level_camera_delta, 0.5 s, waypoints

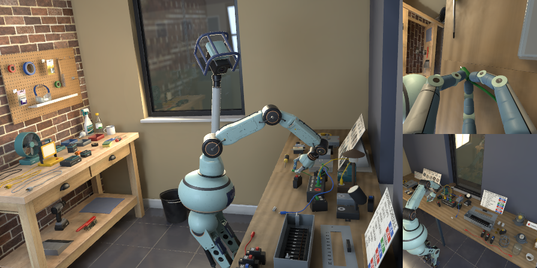R 505 878 2209, -45 72 53, 46 70 -55, 8, tips 0 -17 147, 9 2 144, -9 3 144. Base. Camera 908, -3 26 97, 100 10 0

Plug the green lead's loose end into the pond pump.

R526391485458489460492t500501500i489499494m511499494 B500500500
